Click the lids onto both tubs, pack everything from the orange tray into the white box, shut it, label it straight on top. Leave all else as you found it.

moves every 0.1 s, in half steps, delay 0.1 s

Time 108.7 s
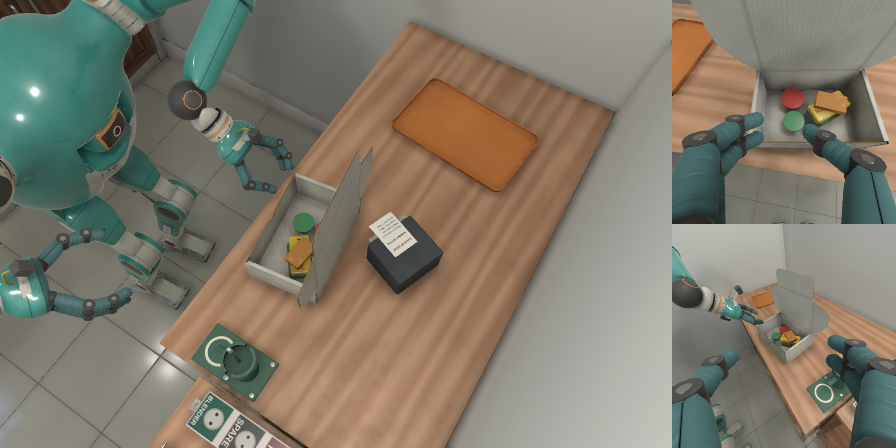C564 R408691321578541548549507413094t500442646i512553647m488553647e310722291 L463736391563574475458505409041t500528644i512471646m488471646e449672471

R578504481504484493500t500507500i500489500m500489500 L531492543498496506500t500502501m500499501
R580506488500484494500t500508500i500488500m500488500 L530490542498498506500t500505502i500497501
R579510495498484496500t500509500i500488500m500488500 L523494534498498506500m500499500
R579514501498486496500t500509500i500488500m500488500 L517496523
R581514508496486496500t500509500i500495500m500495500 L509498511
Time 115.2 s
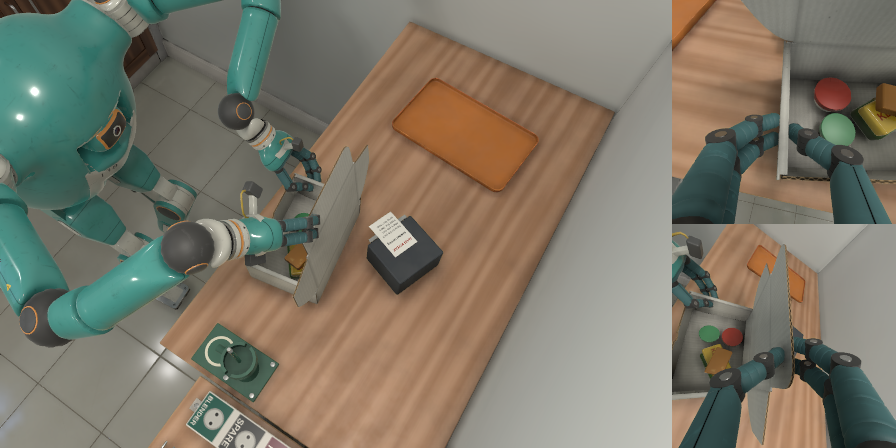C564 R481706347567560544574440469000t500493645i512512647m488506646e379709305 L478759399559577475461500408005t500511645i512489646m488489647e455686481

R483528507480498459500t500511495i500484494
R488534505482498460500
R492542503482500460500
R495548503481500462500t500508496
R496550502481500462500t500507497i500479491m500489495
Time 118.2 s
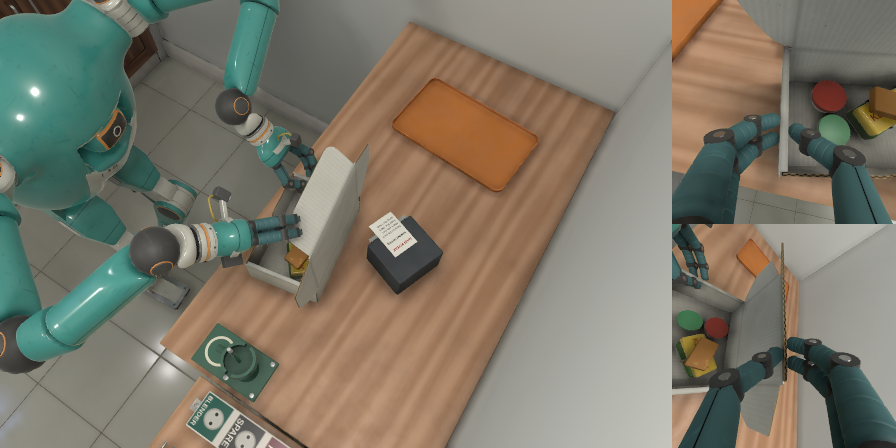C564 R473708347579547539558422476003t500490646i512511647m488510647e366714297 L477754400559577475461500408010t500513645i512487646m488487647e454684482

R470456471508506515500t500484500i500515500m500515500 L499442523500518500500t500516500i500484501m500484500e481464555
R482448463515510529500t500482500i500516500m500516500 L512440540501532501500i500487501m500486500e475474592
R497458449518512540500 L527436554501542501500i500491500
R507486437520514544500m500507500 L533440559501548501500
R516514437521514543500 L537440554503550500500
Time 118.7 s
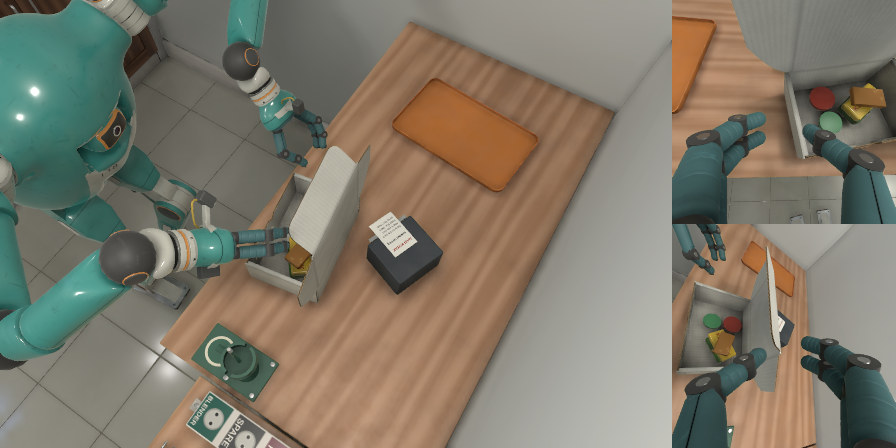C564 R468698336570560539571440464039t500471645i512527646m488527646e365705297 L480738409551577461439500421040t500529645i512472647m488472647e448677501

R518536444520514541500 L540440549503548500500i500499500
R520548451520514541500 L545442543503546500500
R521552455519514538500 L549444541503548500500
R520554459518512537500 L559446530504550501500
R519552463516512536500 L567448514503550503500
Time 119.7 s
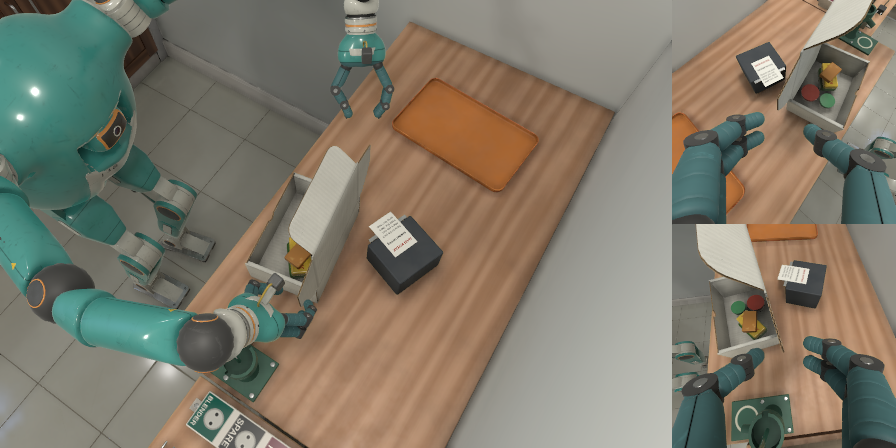C564 R475717317537579550580500441042t500470645i512529646m488529646e387697313 L508715414501579438400500497042t500530645i512471646m488471647e450682501

L530512460500526500500
L520510475500518500500
L511504488
hold
hold
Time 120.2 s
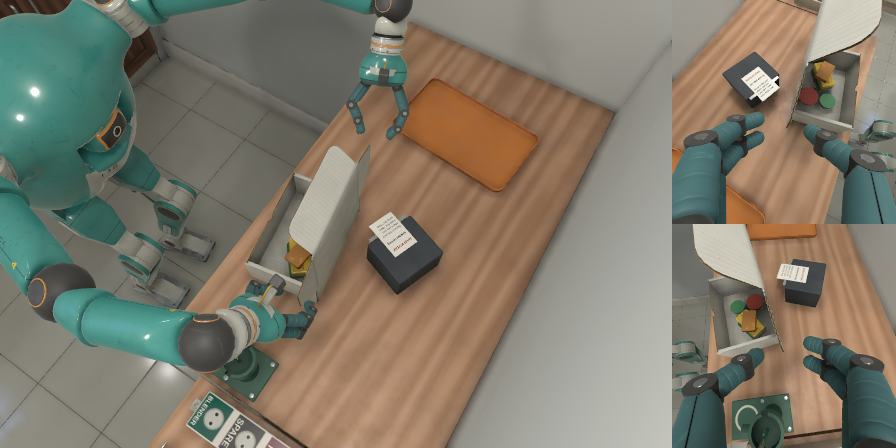C564 R475717317537579549580500440042t500470645i512529646m488529646e387697313 L513718406490579439401499516042t500530645i512471646m488471647e455687477

hold
hold
hold
R503514508501500501500t500507500i500493500m500493500 L495512493501500501500t500493500i500507500m500508500
R508528515502500504500t500512500i500488500m500488500 L489522485502500504500t500488500i500512500m500513500
R510538519502498504500t500512500m500488500 L487530478t500488500i500512500
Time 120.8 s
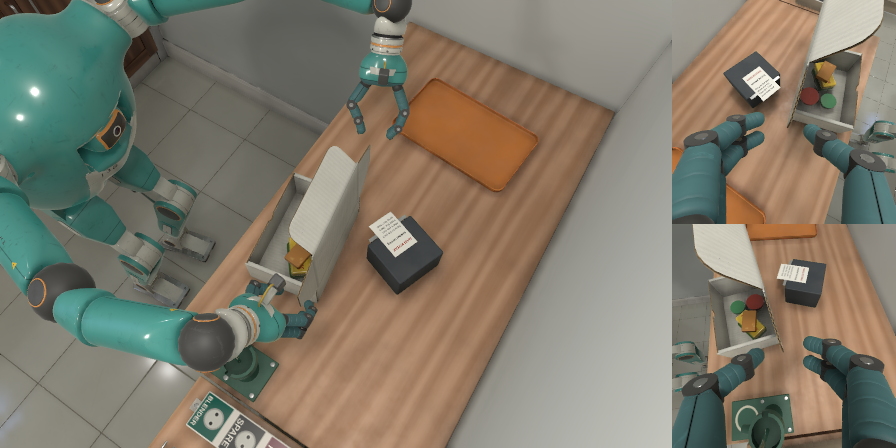C564 R475718317537579549580500440040t500471645i512528646m488528646e387697313 L513718406490579439401499515040t500529645i512472647m488472647e455687477

R510540522t500503499i500497499m500497499 L489532477t500494499i500505499m500505499
R510538525t500511496i500492497m500492497e500518494 L487532478t500498500i500502500m500503500e502504504
R509534524501500501500t500503499i500498499m500498499e501524499 L489530479t500495498i500504499m500506498
R506526521t500511497i500492498m500492498 L492526482t500487495i500510497m500511496
R505526515t500515494i500488496m500488496 L495524488501498501500t500498500i500501500m500502500
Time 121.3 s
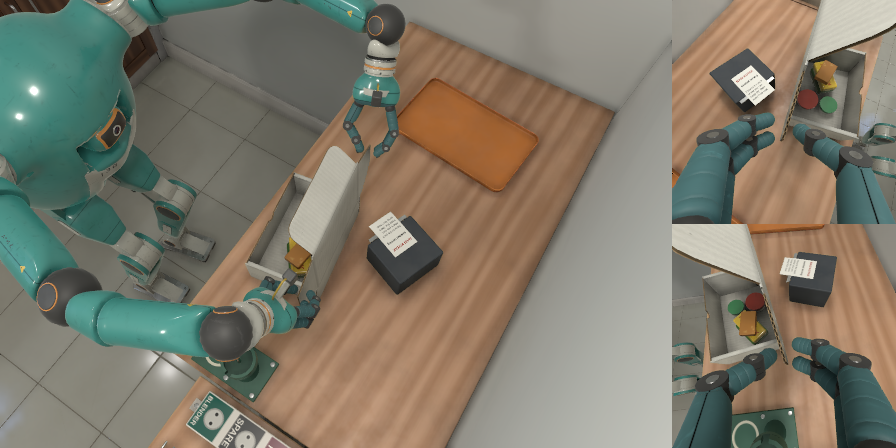C564 R477728323535579551581503441013t500486643i512515645m488515645e388703313 L509726400489579440401498515018t500518645i512483646m488483647e456689478

R503508508t500497502i500501502m500501502 L497506492t500495499i500504499m500504499
R502504504t500492504m500505503 L497502497500500500500t500507503i500496502m500494502
R501502501t500488505m500506503
Rt500494502m500503501 Lm500495502
Rt500498500m500501500 Lm500498501
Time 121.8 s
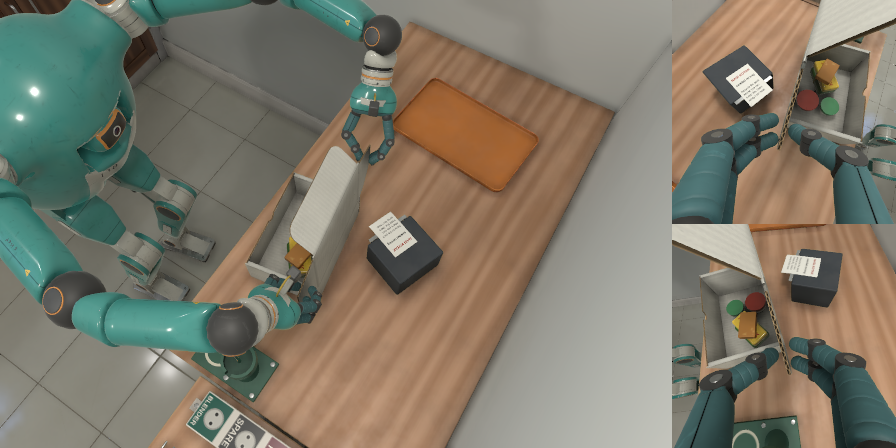C564 R478731326534579551581503441014t500484645i512515646m488515647e388706313 L508729398489579440401497514012t500515645i512486646m488486646e456691478

Rt500501500
L500500500
R500500497
hold
hold
hold
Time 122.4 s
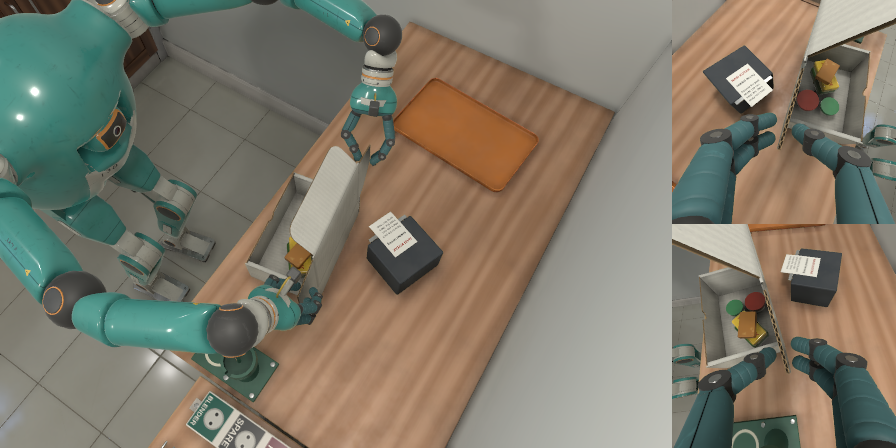C564 R478731325534579551581503441016t500483646i512515647m488516647e388706313 L509729398489579440401497514016t500517645i512484647m488483647e456691478

Rt500506500i500495500m500495500 Lt500496500i500505500m500506500
hold
Rt500506500i500495500m500495500 Lt500495500i500505500m500506500
Rt500506500i500495500m500495500 Lt500496500i500505500m500506499
Rt500506500i500495500m500495500 Lt500496500i500505500m500506499
Rt500503500i500495500m500495500 Lt500496500i500505500m500501499
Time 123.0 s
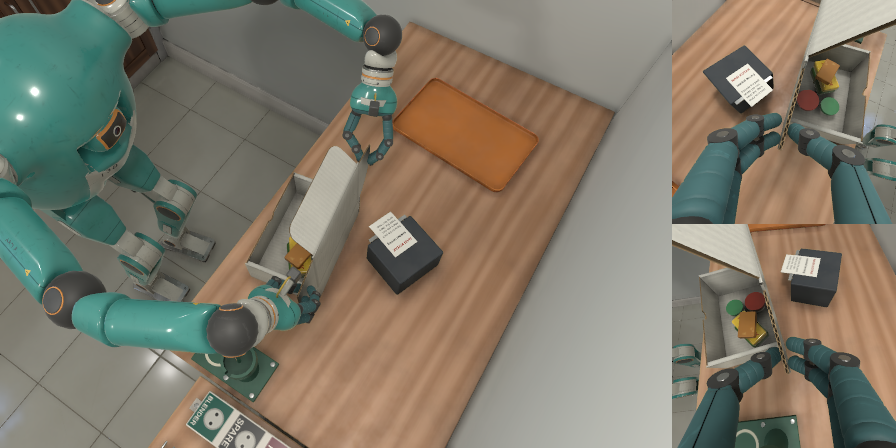C564 R478731325534579551581503441003t500490646i512510647m488511647e388706313 L509729398489579440401497514005t500512645i512490647m488490647e456691478

Rt500503499i500499500m500497499 Lt500499500i500503500m500501500
Rt500506496i500497498m500494497 Lt500497498i500502498m500504498
Rt500511495i500494497m500491496 Lt500493497i500504498m500508497
Rt500512494i500493496m500490495 Lt500491496i500506497m500510496
Ri500494497m500490496 Lt500491496
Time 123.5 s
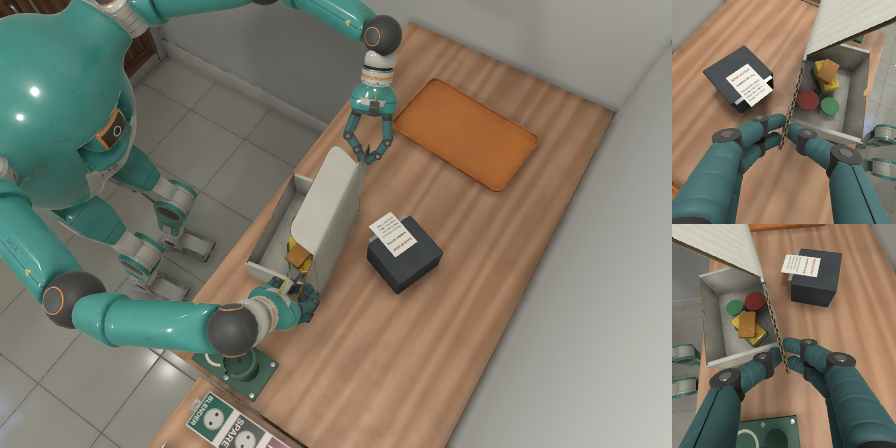C564 R478731325534579551581503441000t500492645i512506646m488510647e388706313 L509729398489579440401497514000t500509645i512494646m488491647e456691478

Lm500510496
R500498500 Lt500491496
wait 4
R499498501
hold
hold
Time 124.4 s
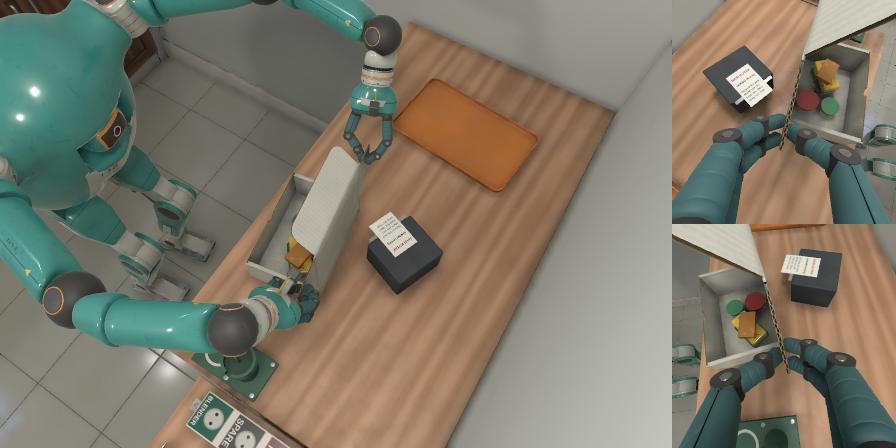C564 R478731326534579551581503441000t500493645i512506646m488510647e388706313 L509729398489579440401497514000t500509645i512495646m488492646e456691478

hold
R495498503500508500500 L494500500500492500500
R489498506497520500500 L487498502500482500500
R481498513497532500500 L478496504500468500500
R476498519500540500500 L469498505501458499500
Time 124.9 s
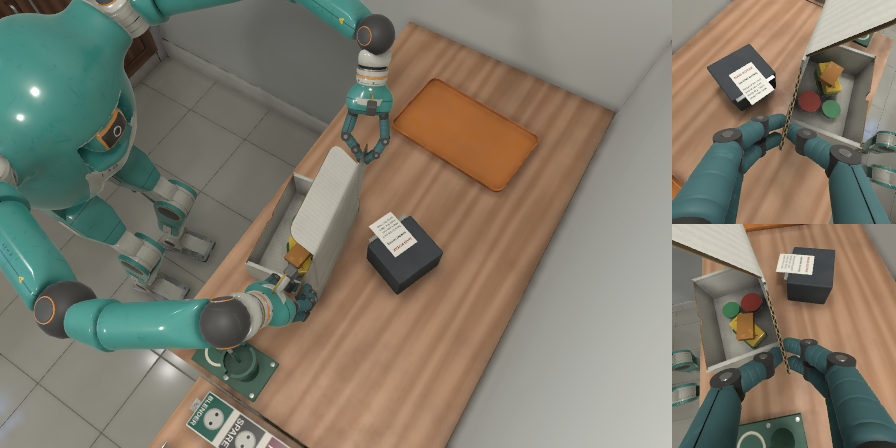C564 R477731326539580546574502433000t500493645i512506646m488510647e385707310 L507729398495579439400497505000t500509645i512495646m488491646e456689482

R476500524500546500500 L465498501501456499500e479454554
R478498528500546500500m500488495 L464498495500454500500
R482498532501546499500 L465496488497454500500
R488500535501546499500 L468496485499454499500
R492498533500546500500 L472496483500454500500
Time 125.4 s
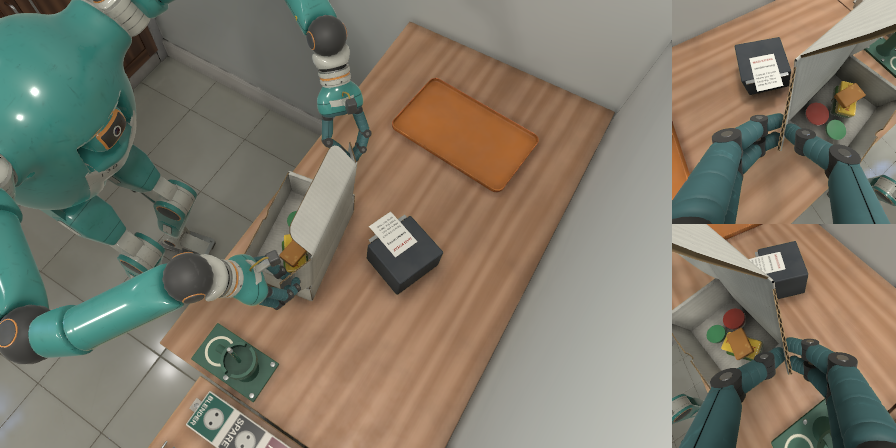C564 R471731332554580525540502408000t500494645i512508646m488510647e371709300 L499729399521580443407498463000t500508644i512493646m488492646e450679495

R495498530500546500500 L476496482500454500500t500493497i500508497
R497498527500546500500t500509496i500490496m500491496 L478496480501454499500
R500500527500546500500 L479496479501454499500e483452456
R502498528499546499500 L482496478501454499500
R503498527497546500500 L484496478501454499500
